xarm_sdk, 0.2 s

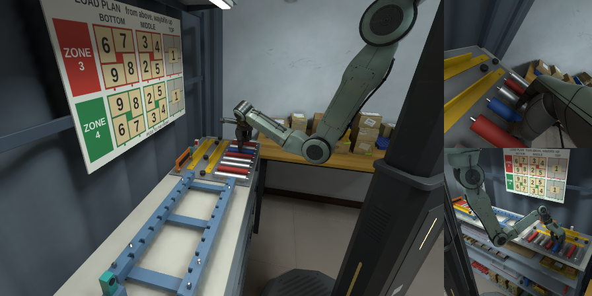R 577 140 917, 2 -2 -100, 79 -62 3, 20, tips 19 29 149, 20 83 150, 8 52 90, -13 49 80. Base. Camera -343 676 1385, 83 -38 -41, -41 -91 2
arm.set_servo_cartesian([576.6, 139.5, 916.8, 178.5, 0.0, 51.8])
arm.set_gripper_position(145)
arm.move_thumb(19.5, 29.0, 148.7)
arm.move_index(20.3, 83.2, 150.1)
arm.move_middle(7.9, 52.5, 89.8)
arm.move_ring(-13.2, 48.6, 79.8)
base.move(0.0, 0.0, 0.0)

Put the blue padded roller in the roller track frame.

arm.set_servo_cartesian([580.1, 137.9, 914.7, 177.8, -0.2, 51.5])
arm.set_gripper_position(147)
arm.move_thumb(19.0, 28.4, 148.8)
arm.move_index(20.0, 83.5, 150.1)
arm.move_middle(7.8, 52.4, 90.1)
arm.move_ring(-13.2, 48.5, 79.1)
